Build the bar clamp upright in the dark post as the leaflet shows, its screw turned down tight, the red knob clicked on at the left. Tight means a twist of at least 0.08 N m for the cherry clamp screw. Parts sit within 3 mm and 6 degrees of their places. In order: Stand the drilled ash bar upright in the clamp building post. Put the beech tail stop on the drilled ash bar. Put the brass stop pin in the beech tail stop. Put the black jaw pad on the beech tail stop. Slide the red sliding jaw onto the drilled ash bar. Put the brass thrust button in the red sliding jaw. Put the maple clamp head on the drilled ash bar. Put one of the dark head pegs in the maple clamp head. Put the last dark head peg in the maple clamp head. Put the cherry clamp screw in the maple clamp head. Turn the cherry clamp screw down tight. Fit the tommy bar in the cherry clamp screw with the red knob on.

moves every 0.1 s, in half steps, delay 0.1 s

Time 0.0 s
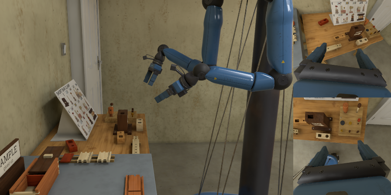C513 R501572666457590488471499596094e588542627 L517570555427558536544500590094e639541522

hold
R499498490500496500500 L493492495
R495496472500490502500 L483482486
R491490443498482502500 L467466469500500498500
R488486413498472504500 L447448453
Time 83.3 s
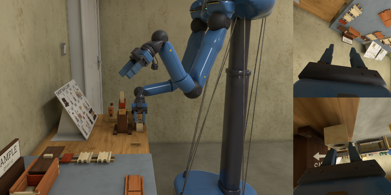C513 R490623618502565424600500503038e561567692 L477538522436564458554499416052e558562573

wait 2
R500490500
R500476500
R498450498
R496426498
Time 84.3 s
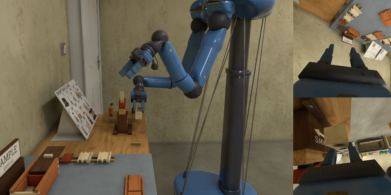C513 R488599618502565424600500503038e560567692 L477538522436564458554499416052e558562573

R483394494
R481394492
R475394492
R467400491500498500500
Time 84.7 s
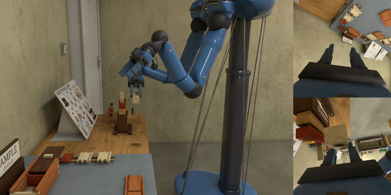C513 R484575616502565424600500503038e551563688 L477538522436564458554499416052e558562573

R455418486
R442442481
R438474480
R444502483498498500500
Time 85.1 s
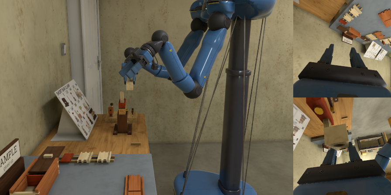C513 R473560613503565424600500504038e537554683 L477538522436564458554499416052e558562573

R463516489
R482516496
R494510501
hold
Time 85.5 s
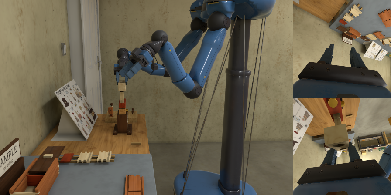C513 R465563611504564424600500505038e534552683 L477538522436564458554499416052e558562573

R502500500
hold
hold
hold
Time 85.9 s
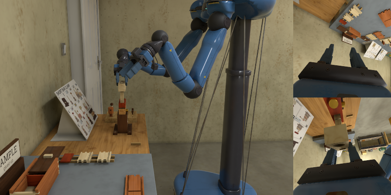C513 R466563611504564424600500505038e534552683 L477538522436564458554499416052e558562573

R500502500
R500506500
R500508500
R500510500
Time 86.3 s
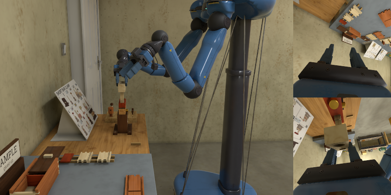C513 R465564610504564424600500505038e534552683 L477538522436564458554499416052e558562573

R500512500
R502510500
R502508502
hold
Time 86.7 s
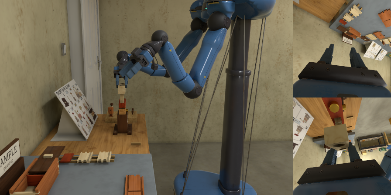C513 R466567611504564424600500505038e535552683 L477538522436564458554499416052e558562573

hold
R500498500
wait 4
R500514500
R502528500
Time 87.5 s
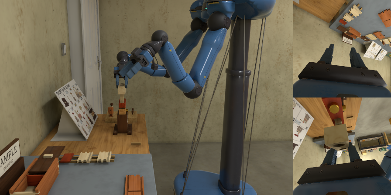C513 R465567611504564424600500505038e535553683 L477538522436564458554499416052e558562573

R502534500
R502534500
R500526500
R500514500
